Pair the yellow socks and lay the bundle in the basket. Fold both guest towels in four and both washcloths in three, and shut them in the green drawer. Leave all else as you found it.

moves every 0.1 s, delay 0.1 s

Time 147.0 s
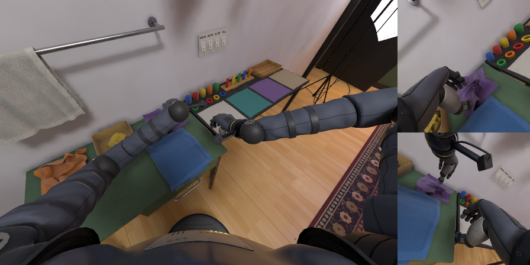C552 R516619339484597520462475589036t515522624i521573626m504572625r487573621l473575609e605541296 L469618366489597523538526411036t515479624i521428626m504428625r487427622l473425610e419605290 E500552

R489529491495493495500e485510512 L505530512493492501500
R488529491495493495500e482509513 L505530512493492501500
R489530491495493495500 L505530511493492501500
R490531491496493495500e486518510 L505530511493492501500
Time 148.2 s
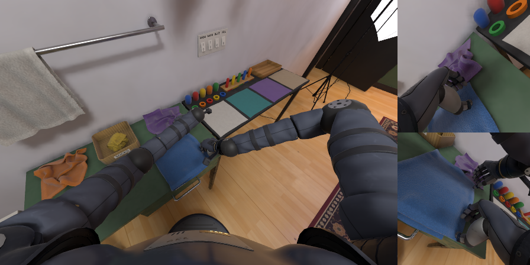C552 R508656331499600501438499579036t515522624i521573626m504572625r487573621l473575609e589561306 L474656374484598492562504421036t515479624i521428626m504428625r487427622l473425610e446603295 E500552

R500503500 L500503500
hold
hold
R500502500 L500502499
R499504500 L500504499
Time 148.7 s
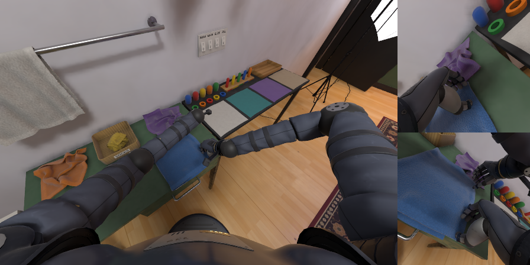C552 R507657331499600501439498579036t515522624i521573626m504572625r487573621l473575609e590563306 L474657375484598493562504421036t515479624i521428626m504428625r487427622l473425610e447604295 E500552

R499504500 L500504499
R499503500 L501503498
R500504500 L501504498
R500504500 L501504499
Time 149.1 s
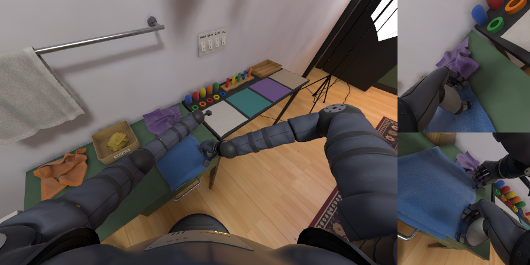C552 R507659331499600501439498579036t515522624i521573626m504572625r487573621l473575609e589565305 L474659374484598493562504421036t515479624i521428626m504428625r487427622l473425610e447604294 E500552

hold
Rt500500501 Li500500499
hold
hold
R499503500t500504500i500494499m500497500r500496500l500496500 L500502499t500497500i500504500m500504500r500505500l500502500
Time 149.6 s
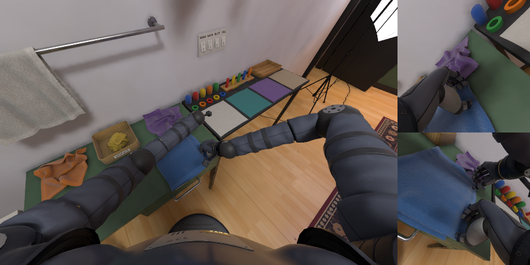C552 R507659331499600501439498579036t515521625i521572626m504572625r487573621l473575609e589565306 L474659374484598493562504421035t515478624i521427625m504428625r487427622l473425610e447604294 E500552

R499503502t500506500i500494500m500496501r500495500l500495500 L501502498t500496500i500503500m500505500r500506500l500503500
R498503503i500494500m500496501r500495500l500495500 L502502497i500504500r500506500l500503500
R498503503t501506500i500495500m500495500r500495500l500495500 L502502497t500497500i500504500m500505500r500506500l500504500
R499503503t501506500i500494500m500495500r500495500l500495500 L502502498t500497500m500505500r500506500l500504500
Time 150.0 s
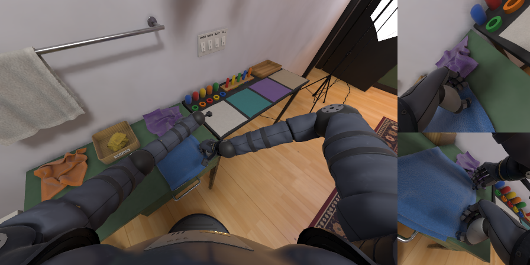C552 R506659332499600501438498579027t514525625i521566626m504567625r487568621l473569609e588565306 L475659373484598493562504421027t515474624i521431625m504432625r487433622l473428610e447605294 E500552

R498503503t500506500i500494500m500495500r500495500l500495500 L502502498i500504500m500505500r500506500l500505500
R498503503t500507499i500494500m500495500r500495500l500495500 L502502497t500498500i500504500m500505500r500506499l500505500
R498504503t500507499i500494500m500495500r500495500l500495500 L502502497t500498500i500504500m500505500r500506499l500506499
Rt500507499i500493499m500495500r500495500l500495500 L502502497t500498501i500504500m500505500r500506500l500506499
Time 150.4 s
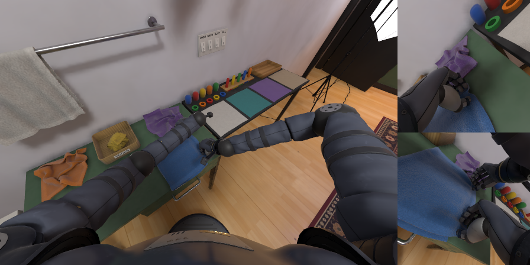C552 R505659334499600501439498579015t515530625i521559626m504560625r487560622l472562609e587565307 L476659372484598493562504421017t515470624i521436625m504439625r487441621l472435609e447606293 E500552

R499503502t500501499i500493499m500495500r500495500l500495500 L502502497t500498501i500504500m500505500r500505500l500506500
R498504503i500493500m500495500r500495500l500495500 L502502498t500497500i500504500m500505500r500505500
R498503503m500495500r500495500l500495500 L501502498t500496500i500504500m500505500r500506500l500505500
Ri500494499m500496500r500495500l500495500 L501502498t500495500i500504500m500505500r500506500l500506500
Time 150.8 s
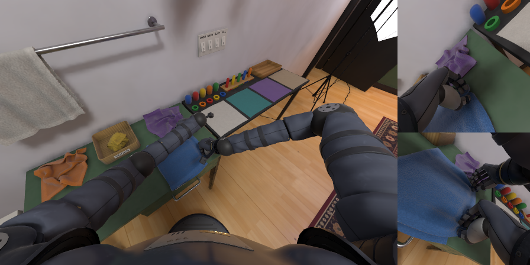C552 R505659334499600502438498579009t514529624i521552626m504554625r487555622l472557609e586565307 L476659371484598493562505421010t515467624i521441625m504444625r487446622l472441609e447606293 E500552

Rm500496500r500495500l500495500 Li500504500m500506500r501506500l500505500
Rm500496500r500495500l500495500 Lt500495500i500504500m500506499l500505500
Rm500495500r500496500 Lt500493499i500505500m500507499l501506500
Rt501504500m500500499 Lt500492499i500505500m500502499
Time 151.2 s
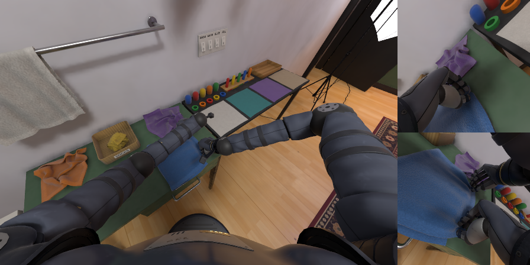C552 R504659335499600502438498579007t515528624i521549625m504551625r487549622l472550609e586565307 L476659371484598493562505421004t515465625i521445625m504447626r488452623l472447609e447606293 E500552

Rt502517496i499492497m500497498 Lt500497499i500505500r500501499
Rt503530490i498485493m501494496 Li500506499
Rt505537483i498480490m501491495 Lt501489497i500505498m500505498
Rt504535484m501492496 Lt503475491i499510495m501508496
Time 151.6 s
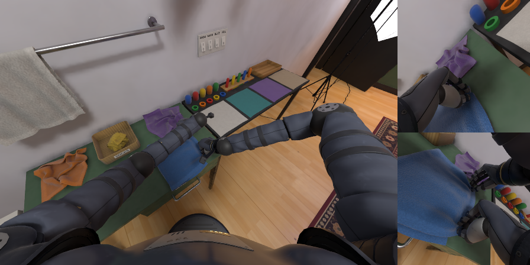C552 R504659335499600502438498579001t515532624i522549625m504548624r487547622l472549609e586565307 L476659371484598493562505421002t514465625i521449626m504447626r488452622l473451609e447606293 E500552

Rt504534484m500492496 Lt505464484i498516492m501511495
Lt505460480i498518491m501512494
Rt505534484m500491496 Lm501512494
hold
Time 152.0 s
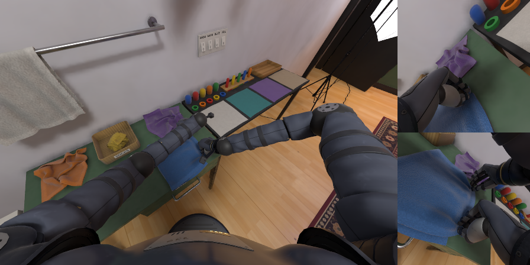C552 R504659335499600502438498579000t514534624i521549625m503547624r487547622l472549609e586565307 L477659371484598493561505421000t514461625i521449626m503448626r488453622l473451609e447606293 E500552

Rt505535484
Lt506463481i498520490
Rm503492496
R500500499m503491496 L499500499
R499496499 L498497499m502513494
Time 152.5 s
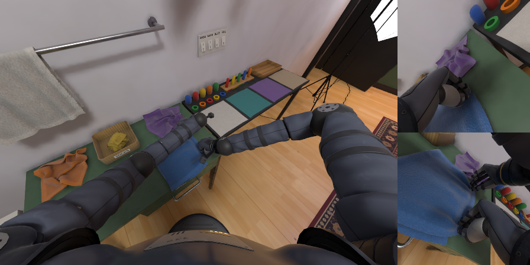C552 R504659335499600502438498579000t514534624i521550625m506547625r487547622l472549609e586565307 L477659371484598493561505421000t514461625i521448626m503448626r488453622l473451609e447606293 E500552

R497491498 L496491498
R496486497 L496486497
R496483496e498485503 L495484496
R496483496t505535484 L496483496
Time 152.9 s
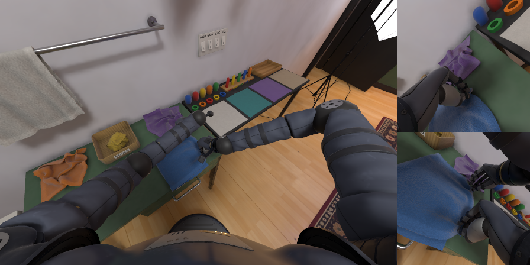C552 R503654333499600501439498579000t514534624i521550625m504547625r487547622l472549609e586562307 L475654369484598493562504421000t515460625i522448626m508448627r488453622l473451609e445607292 E500552

R495484497 L496484497
R496485497 L495484497e491497503
R496484497 L495484497e491496504
R496485497 L496485497
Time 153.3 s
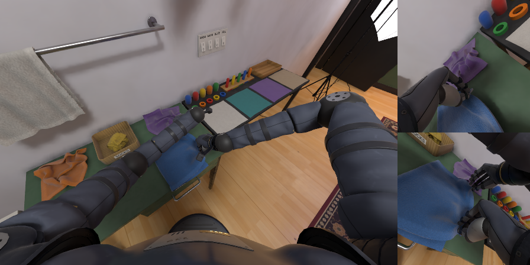C552 R501648332499600501439498579000t514534624i521550626m504547625r487547622l472549609e585557308 L473647368484598493562504421000t515460625i522448626m508448627r488453622l473451609e441606292 E500552

R497488497 L497489497
R498492498 L499492498
hold
L500499500
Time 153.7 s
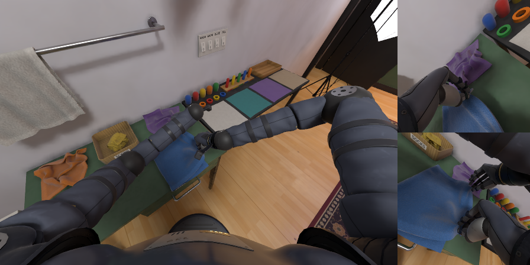C552 R500643331499600501439498579000t514534624i521550626m504547625r487547622l472549609e585553308 L472643367484598493562504421000t515460625i522448626m508448627r488453622l473451609e439606293 E500552

hold
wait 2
R499498499 L499498500
R498496498 L498496499
R497492497 L495492497
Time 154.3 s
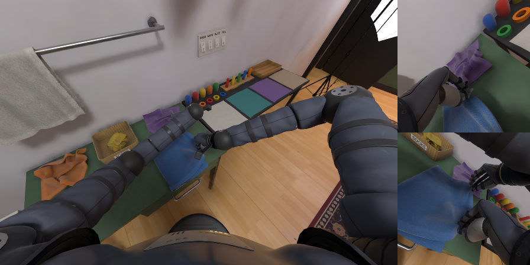C552 R500643331499600501439498579000t514534624i521550626m504547625r487547622l472549609e585553308 L472642367484598493562504421000t515460625i522448626m508448627r488453622l473451609e439605293 E500552

R495488495 L493489495500501499500
R492484493499499501500 L491484494501501499500
R490481491e495486502 L489481493501501499500e493501499
R489480489499500501500e493485502 L487480491501502498500e482500498
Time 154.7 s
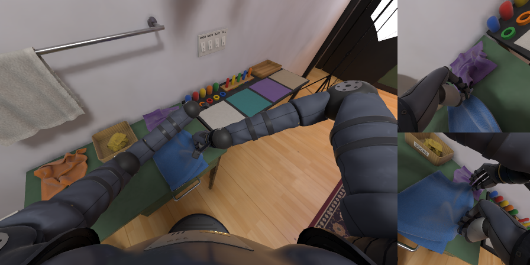C552 R497636327498600500438498578000t514534624i521550626m504547625r487547622l472549609e584549309 L468636364485599494561504421000t515460625i522448626m508448627r488453622l473451609e434606292 E500552

R488479488e493487502 L485480489501502498500
R487480488499500501500e491487502 L484480489501502499500
R485480488e490487503 L484480489500502498500
R485482487499500501500 L484482489500502498500
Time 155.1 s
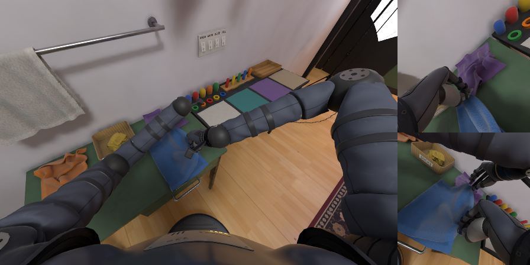C552 R492628323496600500438498579000t514534624i521550626m504547625r487547622l472549609e582544310 L462628360487599496558504419000t515460625i522448626m508448627r488453622l473451609e426606291 E500552

R485484487 L484483489501501498500
R485485487499500501500 L484485488501501499500
R484486488499500501500 L483486487501502499500
R483487487499500501500 L482487486501502498500
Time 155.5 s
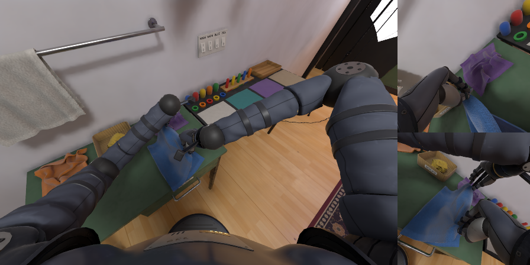C552 R484621316495600498438498579000t514534624i521550626m504547625r487547622l472549609e575541311 L454620354490600498556504417000t515460625i522448626m508448627r488453622l473451609e416606287 E500552

R482487486499500501500e483492502 L481488486501502498500e473495494
R481488485499500501500e482492502 L481489485501502498500e469491495
R480488484499500501500e481495502 L480488484501502498500e471492491
R480489484499500501500e481496503 L479488484501502498500
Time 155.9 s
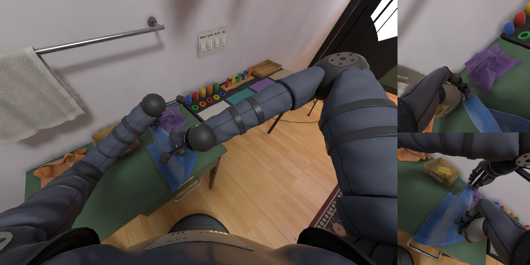C552 R477615311493600497438499579000t514534624i521550626m504547625r487547622l472549609e569537312 L447615349493600500554504416000t515460625i522448626m508448627r488453622l473451609e407603285 E500552

R480491484499500502500e479496502 L479490484501502497500
R480493484499500502500e479499502 L480493483501502497500
R479494484 L479495483501502498500
R479497484499500501500 L479497484500502499500
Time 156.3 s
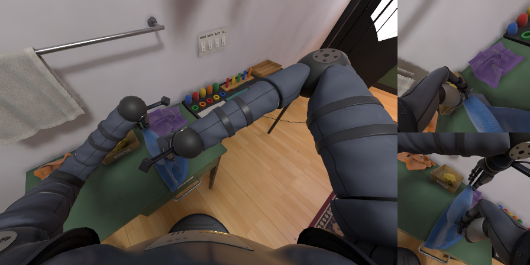C552 R467611303491600495438498579000t514535624i521550626m504547625r487547622l472549609e560536313 L438611341497600503551504414000t515460625i522448626m508448627r488453622l473451609e396602277 E500552

R480499484498500502500 L479499485500502499500
R482501485 L481501485500502500500
R483501486499500502500 L483501486500502500500
R486502489 L486502489
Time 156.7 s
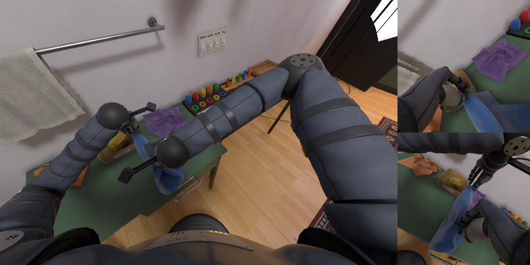C552 R459611296489599494438499579000t514535624i521550626m504547625r487547622l472549609e550538314 L429611334498600503549504413000t515460625i522448626m508448627r488453622l473451609e387601267 E500552

R489502491e490510501 L489502491500501500500
R493502494e494513501 L492502494
R496501497500500501500e498512501 L496501497
Re501508501
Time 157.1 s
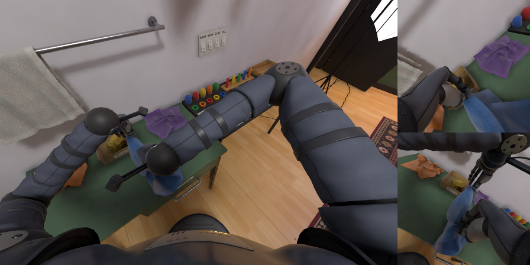C552 R454611293488599493438498579000t514535624i521550626m504547625r487547622l472549609e545542314 L424611331498600503548504412000t515460625i522448626m508448627r488453622l473451609e381599261 E500552

R500500500
hold
L500500499
L500500499500501500500
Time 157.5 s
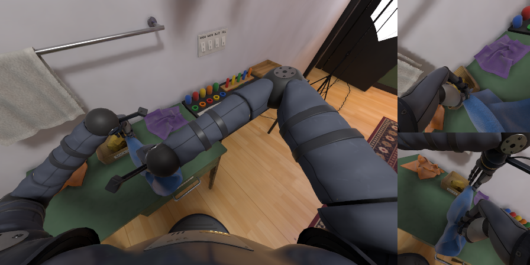C552 R454612293488599493438498579000t514535624i521550626m504547625r487547622l472549609e545545314 L424612331498600503548504412000t515460625i522448626m508448627r488453622l473451609e381599260 E500552

L500500500
hold
hold
hold
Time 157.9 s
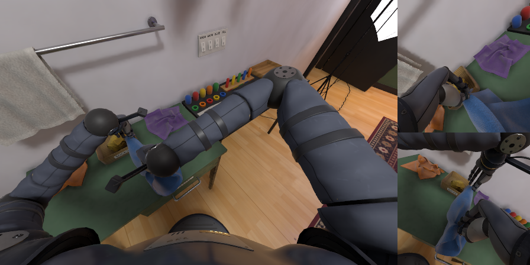C552 R454612293488599493438498579000t514535624i521550626m504547625r487547622l472549609e545545314 L424612331498600503547504412000t515460625i522448626m508448627r488453622l473451609e381599260 E500552

hold
hold
hold
hold
